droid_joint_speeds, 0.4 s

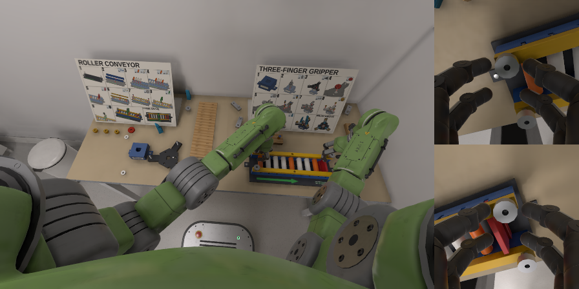R joints 34 -6 62 41 139 120 -147, 454 -452 81, 0 0 -100, -32 -95 0, 30, tips 19 -23 147, 18 23 146, -18 23 147, -18 -24 146. L joints -41 6 62 22 35 -110 147, 452 -131 79, 0 0 -100, -33 -94 0, 31, tips 19 24 146, 18 -24 146, -18 -24 146, -18 23 146. Torso joints 754. Base. Camera 98 2 801, 47 4 -88, 8 -100 0

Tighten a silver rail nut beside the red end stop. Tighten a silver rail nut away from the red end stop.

[0.00, 0.01, 0.00, 0.00, 0.00, 0.00, -0.02, 0.78, 0.000, 0.007, -0.002, 0.000, -0.005, 0.000, 0.000, -0.007, -0.001, 0.000, 0.006, 0.000, 0.00, 0.00, 0.00, 0.00, 0.00, 0.00, 0.00, 0.77, 0.000, -0.008, 0.000, 0.000, 0.005, 0.000, 0.000, 0.006, 0.000, 0.000, -0.005, 0.000, 0.000, 0.000, 0.000, 0.000]
